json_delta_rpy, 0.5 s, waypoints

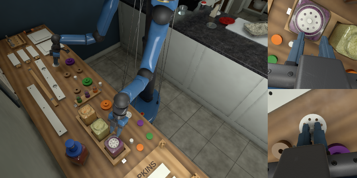R 575 -451 943, 32 -12 -94, -34 -94 1, 11. L 614 424 1058, 33 9 -94, 27 -96 0, 32. Base. Camera 804 764 1913, -43 -45 -78, -74 67 1

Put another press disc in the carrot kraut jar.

{"right": {"position": {"x": 21.2, "y": 188.2, "z": 39.4}, "rotation": {"roll": 0.5, "pitch": -0.2, "yaw": 14.0}, "grip": 0.09}, "left": {"position": {"x": -141.6, "y": -90.3, "z": -92.9}, "rotation": {"roll": 0.2, "pitch": 0.5, "yaw": -3.6}}, "base": {"forward": 0.1, "left": -0.1, "turn_left": 0.0}}
